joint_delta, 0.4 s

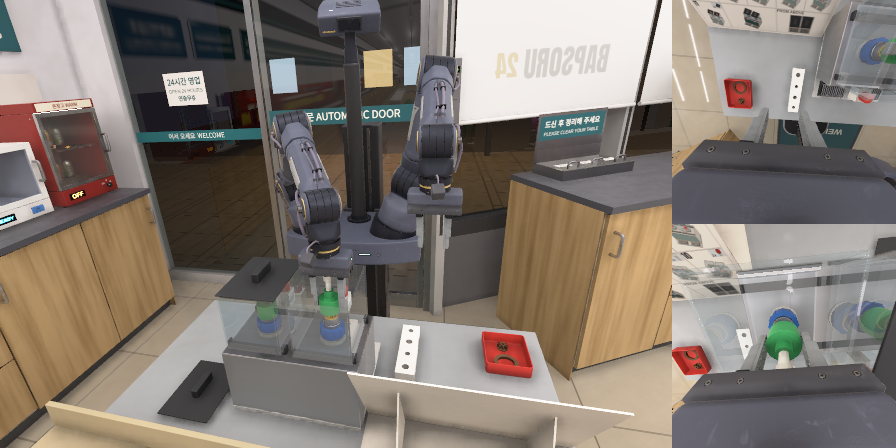R joints -36 62 -15 61 -5 67 30, 559 56 993, 1 0 -100, 0 -100 0, 47. L joints -26 19 -33 95 -11 68 -2, 454 276 1101, 0 0 -100, -1 -100 0, 44. Torso joints 576. Base. Camera 1234 289 1460, -89 -27 -37, -26 96 -7

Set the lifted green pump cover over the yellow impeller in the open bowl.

R507520501511500468500485 B500500500
